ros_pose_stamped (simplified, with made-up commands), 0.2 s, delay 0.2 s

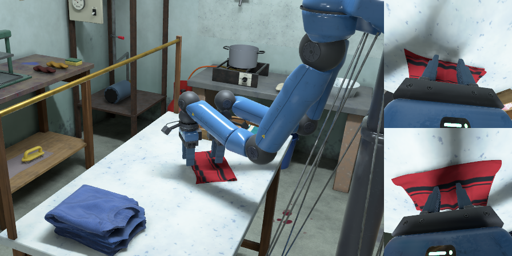R 414 -25 38, 5 4 -100, -61 79 0, 39. L 501 46 40, -2 -2 -100, 62 -79 1, 45. Base. Camera -20 1340 759, 34 -86 -39, -92 -39 5
right_pose: {position: {x: 0.4142, y: -0.0248, z: 0.0377}, orientation: {x: -0.324, y: 0.945, z: 0.011, w: 0.031}}
right_gripper: {position: 0.0390}
left_pose: {position: {x: 0.5006, y: 0.0460, z: 0.0400}, orientation: {x: 0.945, y: 0.326, z: -0.015, w: 0.008}}
left_gripper: {position: 0.0450}
base: {forward: 0.0000, left: 0.0000, turn_left: 0.000}

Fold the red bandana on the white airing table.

right_pose: {position: {x: 0.3997, y: -0.0345, z: 0.0368}, orientation: {x: -0.324, y: 0.946, z: 0.011, w: 0.024}}
right_gripper: {position: 0.0576}
left_pose: {position: {x: 0.4927, y: 0.0405, z: 0.0341}, orientation: {x: 0.945, y: 0.326, z: -0.012, w: 0.004}}
left_gripper: {position: 0.0405}
base: {forward: 0.0000, left: 0.0001, turn_left: 0.000}
